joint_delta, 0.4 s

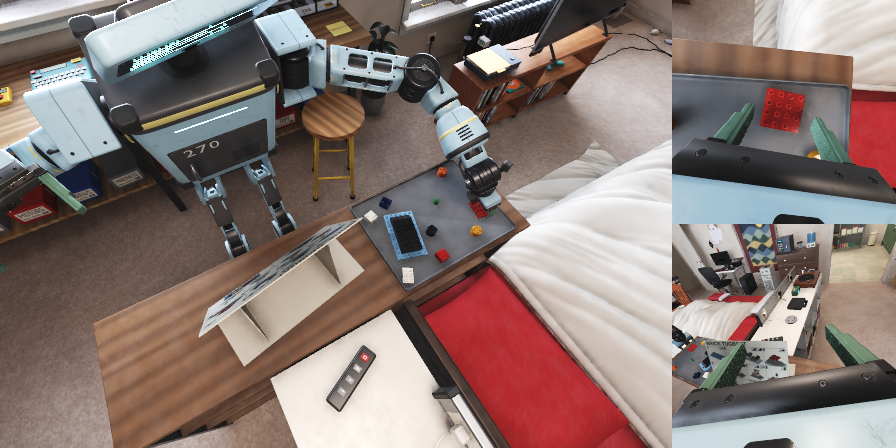R joints 57 78 20 141 -91 73 33, 387 -299 490, 86 39 -34, 42 -91 2, 110. L joints 106 62 -110 62 -110 65 91, 526 667 50, 7 45 -89, 99 -16 0, 79. Torso joints 445. Base. Camera 775 -24 896, -42 24 -87, 48 88 1

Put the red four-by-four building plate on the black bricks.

R500499501500500501500500 L461471505430523466468500
